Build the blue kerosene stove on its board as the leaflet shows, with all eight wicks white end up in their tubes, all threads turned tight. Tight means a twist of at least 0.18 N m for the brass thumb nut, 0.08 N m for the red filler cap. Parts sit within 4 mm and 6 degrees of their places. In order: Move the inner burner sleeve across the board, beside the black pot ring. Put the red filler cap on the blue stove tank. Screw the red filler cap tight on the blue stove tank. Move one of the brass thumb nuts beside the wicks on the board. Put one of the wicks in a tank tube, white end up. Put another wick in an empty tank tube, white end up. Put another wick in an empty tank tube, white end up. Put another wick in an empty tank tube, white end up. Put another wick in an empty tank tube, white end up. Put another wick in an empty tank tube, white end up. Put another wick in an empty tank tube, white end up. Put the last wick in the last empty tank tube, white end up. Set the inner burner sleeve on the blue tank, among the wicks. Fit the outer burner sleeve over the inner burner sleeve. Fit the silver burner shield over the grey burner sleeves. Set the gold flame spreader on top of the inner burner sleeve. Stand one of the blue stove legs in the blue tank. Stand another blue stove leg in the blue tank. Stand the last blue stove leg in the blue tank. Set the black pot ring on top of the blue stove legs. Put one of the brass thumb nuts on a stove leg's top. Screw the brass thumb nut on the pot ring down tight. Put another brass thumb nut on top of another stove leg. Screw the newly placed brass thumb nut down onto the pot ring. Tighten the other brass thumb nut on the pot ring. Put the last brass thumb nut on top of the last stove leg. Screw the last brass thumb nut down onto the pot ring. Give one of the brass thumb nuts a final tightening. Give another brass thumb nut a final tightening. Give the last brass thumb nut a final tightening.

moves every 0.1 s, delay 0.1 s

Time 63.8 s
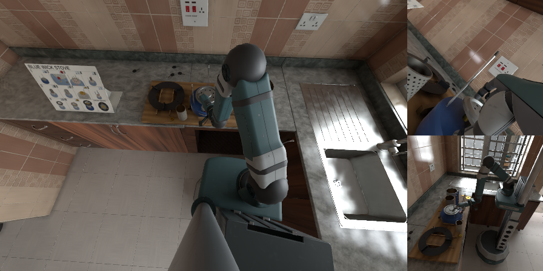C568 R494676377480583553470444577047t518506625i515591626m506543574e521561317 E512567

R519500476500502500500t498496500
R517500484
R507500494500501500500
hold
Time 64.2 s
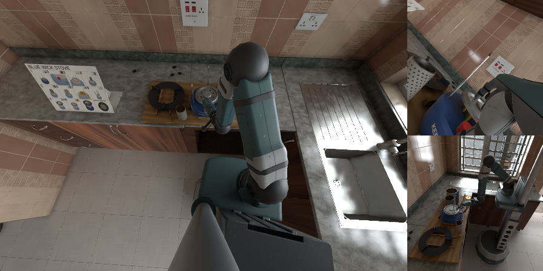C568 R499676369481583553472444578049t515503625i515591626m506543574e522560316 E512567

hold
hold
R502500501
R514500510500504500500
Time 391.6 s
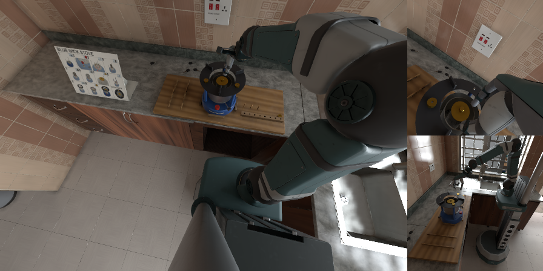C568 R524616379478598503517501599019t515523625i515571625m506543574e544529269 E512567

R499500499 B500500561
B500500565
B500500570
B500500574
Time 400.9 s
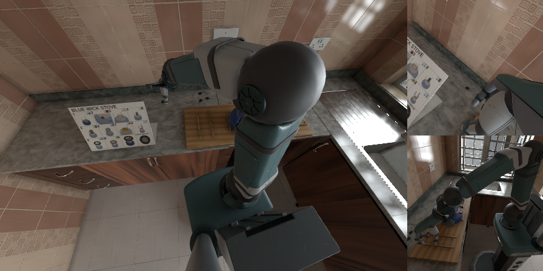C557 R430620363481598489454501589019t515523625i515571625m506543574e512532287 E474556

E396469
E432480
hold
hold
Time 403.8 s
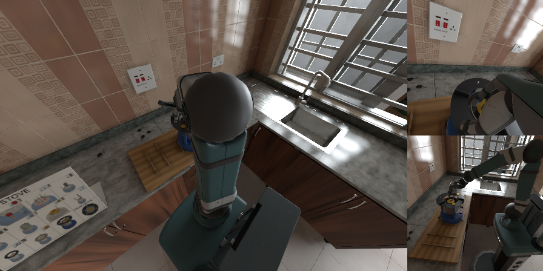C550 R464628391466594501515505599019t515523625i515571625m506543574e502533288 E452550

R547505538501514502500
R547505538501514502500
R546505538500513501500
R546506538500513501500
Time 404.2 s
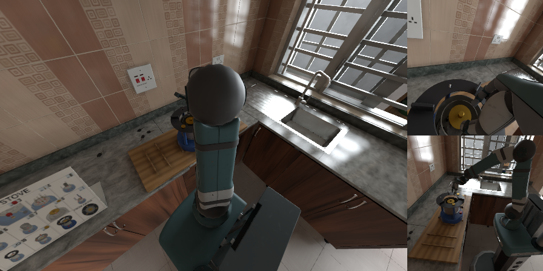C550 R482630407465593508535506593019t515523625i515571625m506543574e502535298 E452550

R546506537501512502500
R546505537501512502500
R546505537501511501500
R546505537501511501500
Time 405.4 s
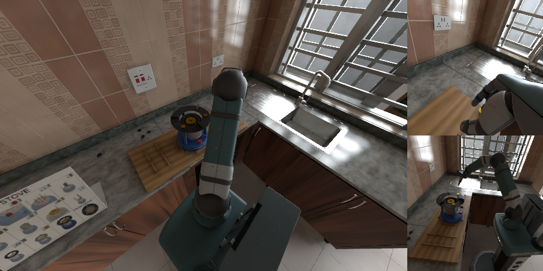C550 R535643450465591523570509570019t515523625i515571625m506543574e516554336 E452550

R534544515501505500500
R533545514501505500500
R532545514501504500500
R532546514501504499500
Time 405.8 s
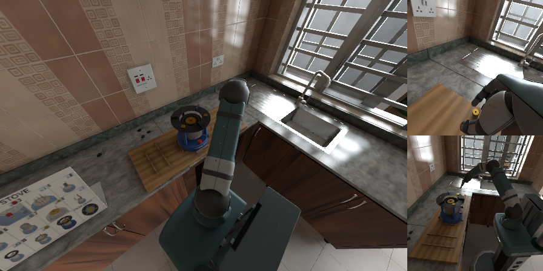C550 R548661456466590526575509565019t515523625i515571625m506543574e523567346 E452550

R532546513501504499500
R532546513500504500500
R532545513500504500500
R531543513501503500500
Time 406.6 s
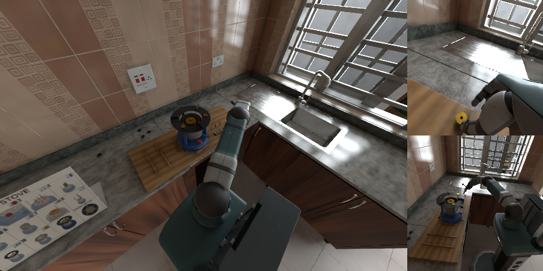C550 R571694466469591529581509558019t515523625i515571625m506543574e536602359 E452550

hold
hold
hold
R498505502500499500500
R495512504
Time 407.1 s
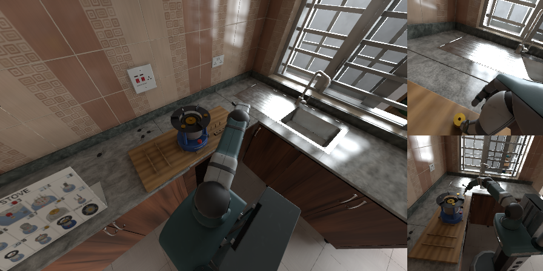C550 R572696466469590530581509558019t515523625i515571625m506543574e537606359 E452550

R493516505500499500500
R493517505500499500500
R494515503500499500500
R495512502
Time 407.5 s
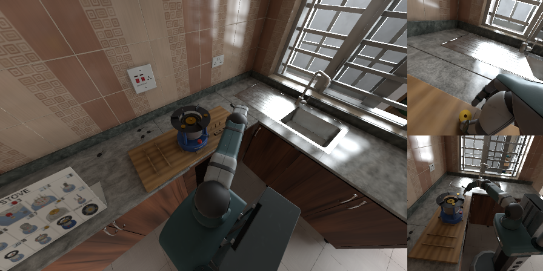C550 R570702469469590529580509559019t515523625i515571625m506543574e536615360 E452550

hold
R499502500
R500500500
hold
Rt500507500i500496500
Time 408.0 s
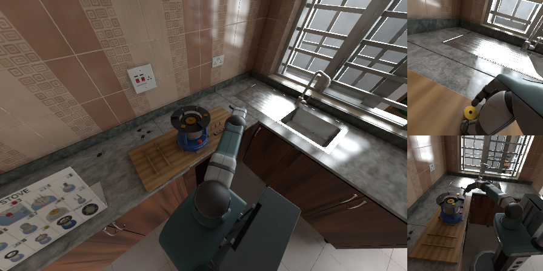C550 R569705469469590529580509559019t515523625i515571625m506543574e535616361 E452550

hold
Rt500507500i500496500
Rt500506500i500495500
Rt500500499
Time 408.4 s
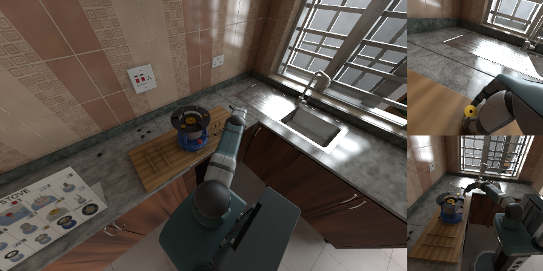C550 R569705469469590529580509559011t515529625i515567625m506543574e535616360 E452550

Rt500503499i500498500
Rt501507498i501495498m500500498
Rt501509498i501495498m500500497
R499499499i501494498m500500497
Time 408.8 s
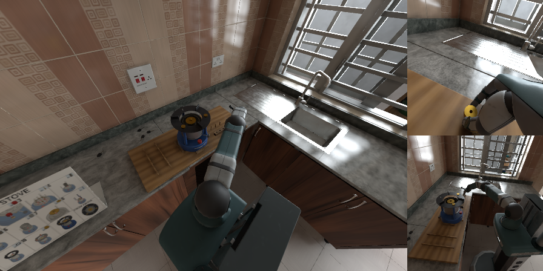C550 R569705469469590529580509559009t515530624i516566625m506543573e535616360 E452550

R496492498500499500500m500500497
R491483496m500500497
R483471493500498500500m500500497
R476463489500497500500
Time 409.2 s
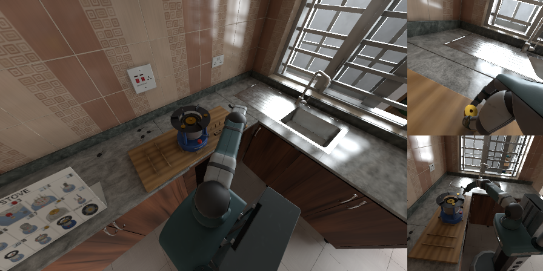C550 R565698467468590529579509560009t515531624i516566625m506543569e534606360 E452550

R470459487500496500500t500506499m500500497
R465459486500495500500
R461460486499495500500
R458462487499494500500m500501498
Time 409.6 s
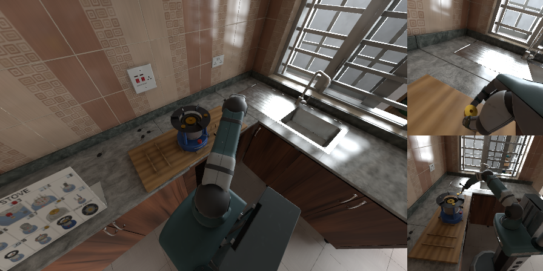C550 R554683462467590528576508565009t515531624i516566625m506543566e529589357 E452550

R456464487499494500500
R455465487499494500500
R455465488499494500500
R454465488499493500500
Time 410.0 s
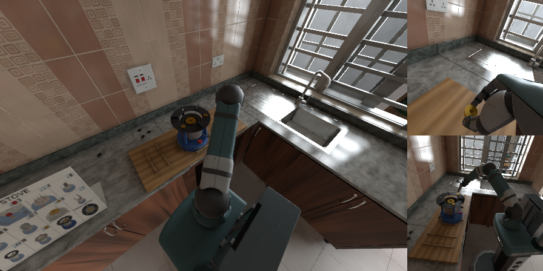C550 R536668457465590524570508571009t515531625i516566625m506544565e521572351 E452550

R453466487499493500500
R454466487500493500500
R455465487500493501500
R454465488499493501500
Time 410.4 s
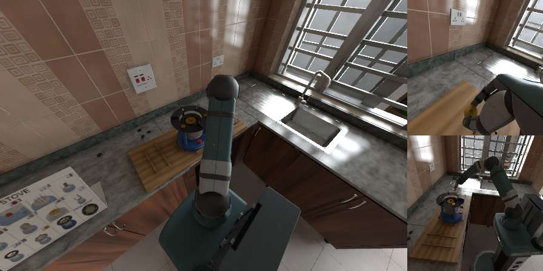C550 R518654451463590521563508578009t515531625i516566625m506544565e513560343 E452550

R454466488499493500500
R454467487500492500500t502506498
R453468486500492500500
R451473485499492500500
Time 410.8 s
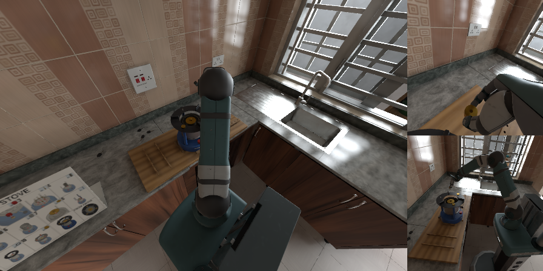C550 R499640446461590517554508584009t515531624i516566625m506544565e506552334 E452550

R449486483499491500500
R448501482500491500500
R452513482500492500500
R459519483500493500500
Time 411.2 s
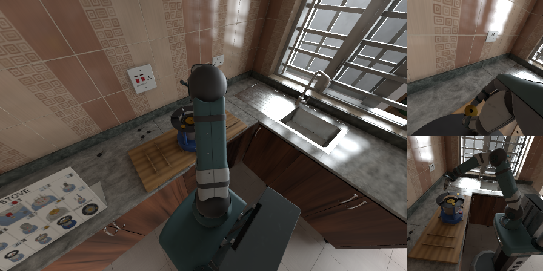C550 R479636439459591511543508590009t516531624i516566625m506544565e500547328 E452550

R469518486500494500500
R478512491500496500500
R487506495
hold
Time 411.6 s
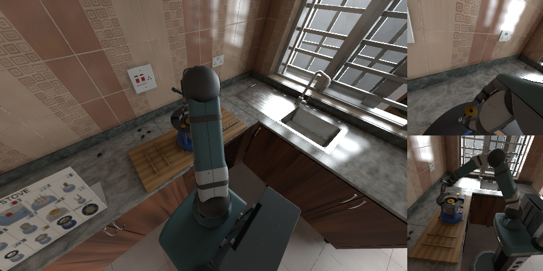C550 R467642434458591508536508593009t516531624i516566625m506544565e496548328 E452550

hold
hold
R496501499500499500500
R493503498
R493504498500499500500
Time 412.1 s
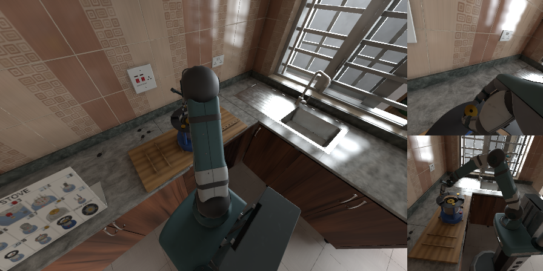C550 R466643434458590508535508593009t516531624i516566625m506544565e495548328 E452550

R495505498500499500500
R497505499
R499505499
R500504500
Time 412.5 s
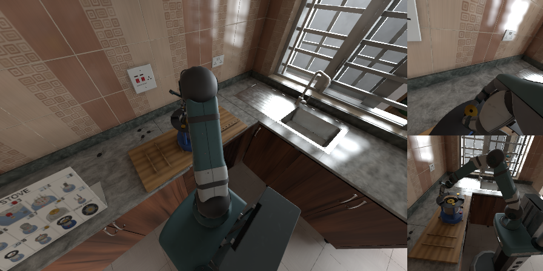C550 R464645433458590507534508594009t516531624i516566625m506544565e494548329 E452550

R500504500
hold
R500501500
hold
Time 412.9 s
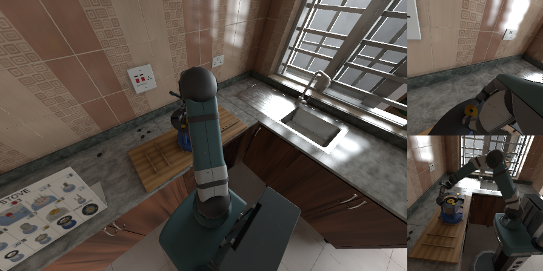C550 R464647433458590507534508594011t516530624i516567626m506544565e494549329 E452550

hold
Rt500503499i500497499
Rt500501500i500500501
Rt500498500i500502500
Rt500496500i500504500
Rt500496500i500504500
Rt500495500i500503500m500500501
Rt500496500i500501500m500499505
Rt500496500m500500506
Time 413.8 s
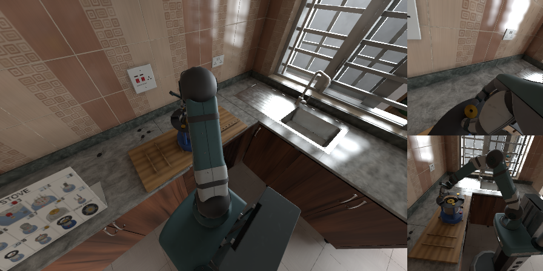C550 R464647433458590507534508594017t515526624i516571625m506544565e494549329 E452550

R500497500m500500506
R500491500m500500505
R500487500500499499500
R500489500500498498500
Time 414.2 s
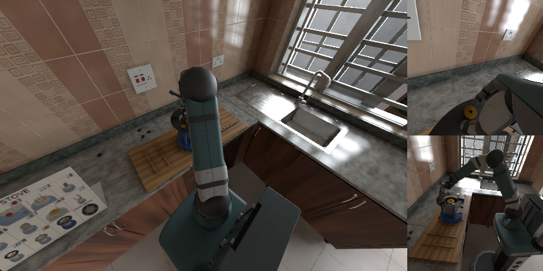C550 R464644433458590507534508594020t515522624i516571625m506544573e494548328 E452550

R500494500500498498500m500500501
R500497500
hold
hold
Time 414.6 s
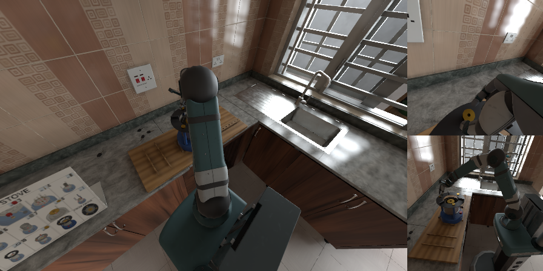C550 R464642433460591506532508594020t515522624i516571625m506543574e494547327 E452550

hold
Rt500499500i499502500
Rt500492502i499510502
Rt499480502i499520502
Rt500473500i500528499
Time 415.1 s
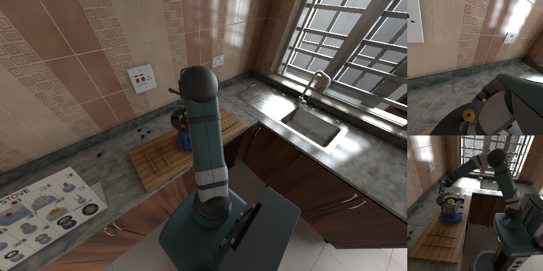C550 R464642433460591506532508594033t515514626i515581627m506544574e494547327 E452550

Rt501473497i501525496
Rt501483497
Rt500491498
hold
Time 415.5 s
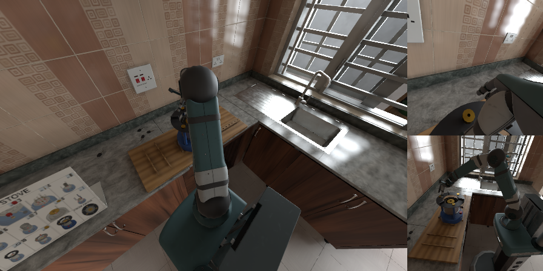C550 R464642433460591506532508594070t516489624i515605624m506544574e494547327 E452550

hold
hold
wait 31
R500501501501498498500t500510501i500490502
R501501501501495496500t500516501i500481498
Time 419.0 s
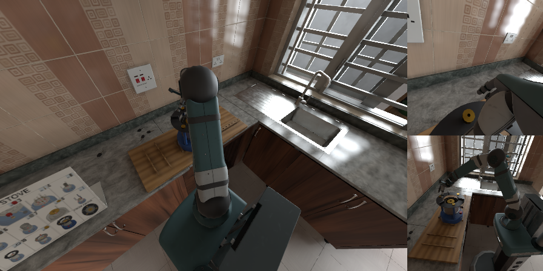C550 R464642433460591506532507595072t515488623i515606623m506544574e494547327 E452550

R501501501501494495500t500515499i500483496
R501502501501493494500t500512494i500486488
R501502501501492494500t500512486i500488485
R501502501501492494500t501511484i501489488
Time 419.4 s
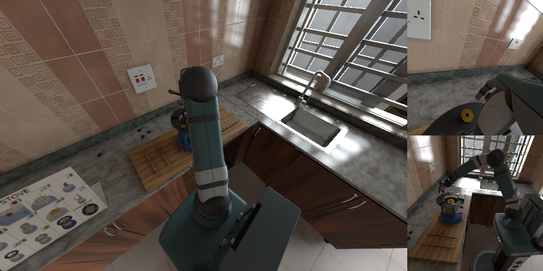C550 R465643433467594504523504597041t515507621i516583617m506544574e494548328 E452550

R501502501502492494500t501511488i501490494
R501502501502492493500t501508495i500499500
R501502501501492493500t500503498i500499499m500500499
R500502501501492494500t500504499i500496500m500500501
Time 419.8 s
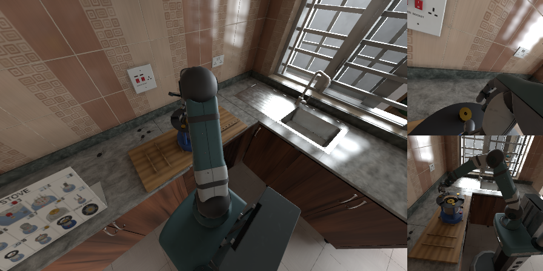C550 R466644434475597503511500599024t517519607i516574608m506544574e494548329 E452550

R500501501502492494500i501495499
R501501501502492494500m500500501
R501502501501492493500t500502500
R501502501501492493500t500499500
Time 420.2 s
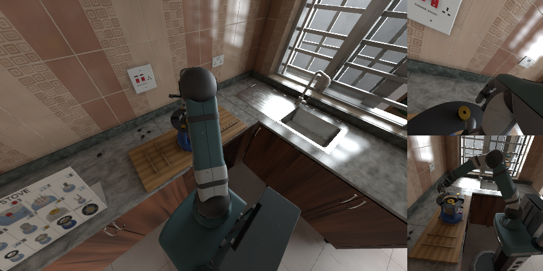C550 R466644434484599503500497600019t516522606i517569607m506544575e494549330 E452550

R501502501501492494500t500501499i500497499m500500498
R501503500502492494500t501501500i499500500m499500500
R500505500502492494500i500498500m500500499
R500508501501492494500i500502501m500500501
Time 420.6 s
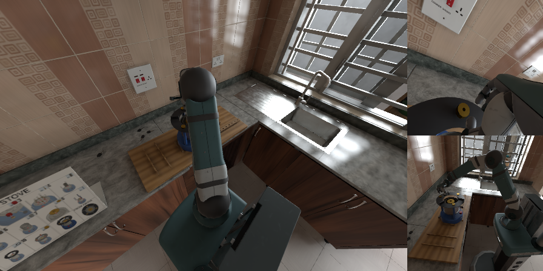C550 R467646435494600503486496599017t517524606i517568607m506543574e494550331 E452550

R500512501501494495500
R501514500501496497500
R500510500
R500504500
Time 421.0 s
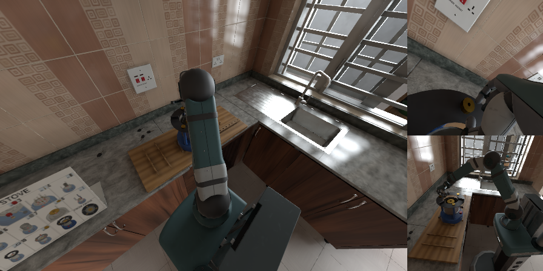C550 R467651435499600504479496598018t517524606i517570608m506544574e493552333 E452550

hold
hold
R499500506
R496500511
R493500505500499500500
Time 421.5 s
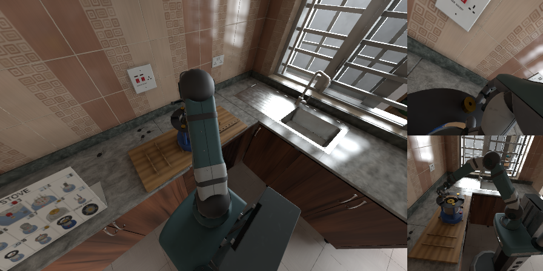C550 R467651436499600504479496598018t517524606i517570608m506544574e493552334 E452550

R491500495500498500500
R487499493500497500500t501501500
R484500497500497500500
R485501503500498500500
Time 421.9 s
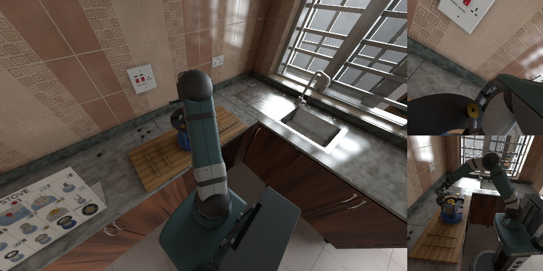C550 R463651436499600504476496597018t516523607i517570608m506544574e491553334 E452550

R489501505500498500500t502502499
R498500491
R507500476500500500500
R512499482500501500500
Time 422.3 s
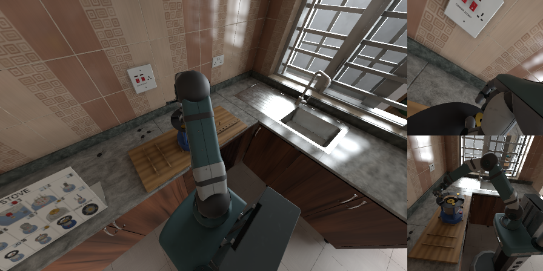C550 R460651435499600504474496597018t518524606i517570608m506544574e490553333 E452550

R512499498500502500500t499500500
R513501507499503500500i499497499
R516501503499503500500
R516499496500503500500i500496498
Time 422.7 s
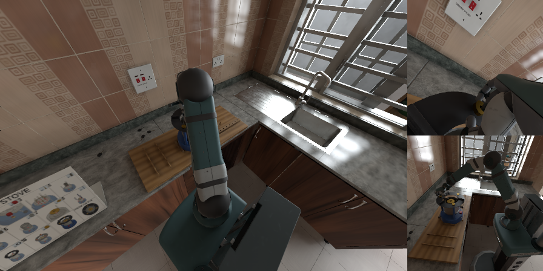C550 R464651431499600504476496597018t517525606i517572609m506544574e493550331 E452550

R512499495i500495498
R503500510500501500500i501494498
R494501524i501494498
R489501518500499500500i500498499
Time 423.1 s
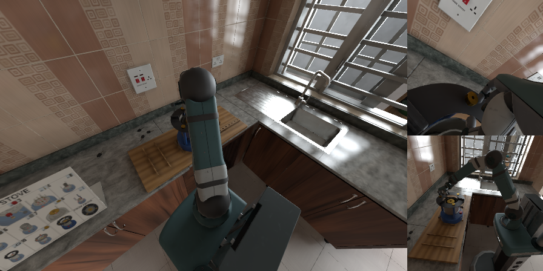C550 R468651433499600504479496598017t517524606i517570607m506544574e493550332 E452550

R488500501500498500500i500501500
R487499493501497500500
R485500497t503501500i500502501
R486501504500498500500
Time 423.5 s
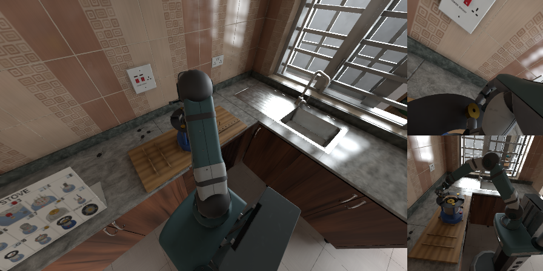C550 R463651436499600504477496597017t515524607i517568607m506544574e491553334 E452550

R490500505
R498500490t501502499
R507500476
R511499482500501500500
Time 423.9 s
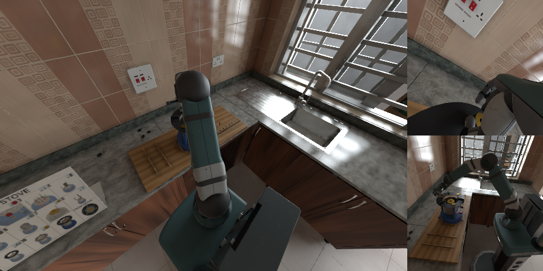C550 R460651434499600504475496597017t518524607i517570607m506544574e490553333 E452550

R512499499500502500500t499500500
R513501507499502500500t499499500
R516501503499503500500i499497499
R516500496i499496499
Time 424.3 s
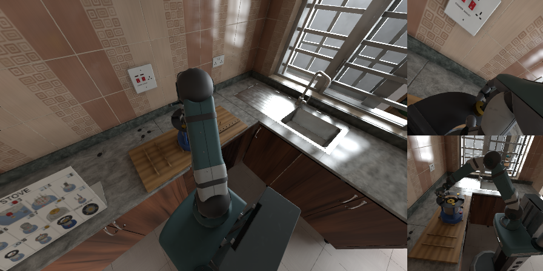C550 R465651431499600504477496597018t517525606i517572608m506544574e493550330 E452550

R512500495500502500500
R503500510i501494498
R495500524i501493498
R490500517500499500500i500497499
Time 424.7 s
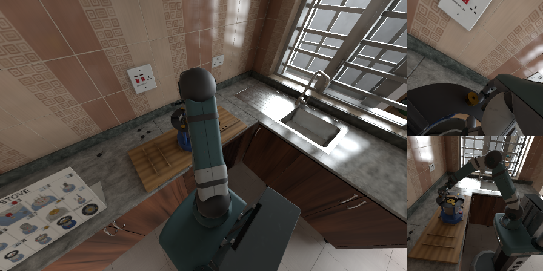C550 R468651433499600504479496598018t517524606i517570608m506544574e493551332 E452550

R488500500500498500500i500501500
R487499493501497500500i500502501
R485500497t502501500
R486501504500498500500t502502500
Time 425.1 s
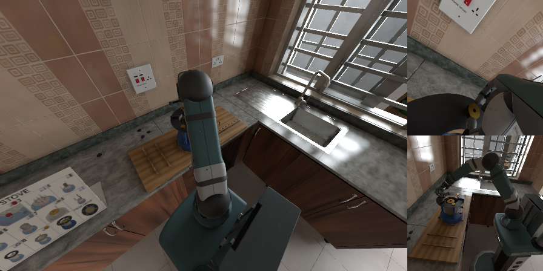C550 R463651436499600504476496597018t516523607i517569607m506544574e491553334 E452550

R490501505
R499500490
R507499475t500502499
R511499482500501500500
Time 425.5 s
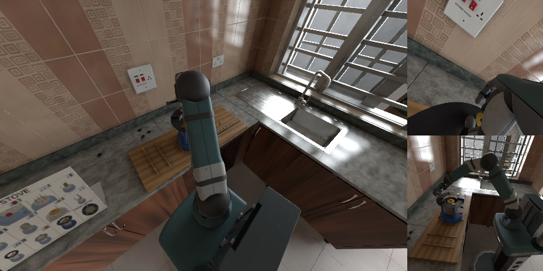C550 R460651435499600504475496597017t518524607i517569608m506544574e490553333 E452550

R511500499500502500500t499500500
R513501507t499499500i499498499
R517501503499503500500
R517500496i499497499
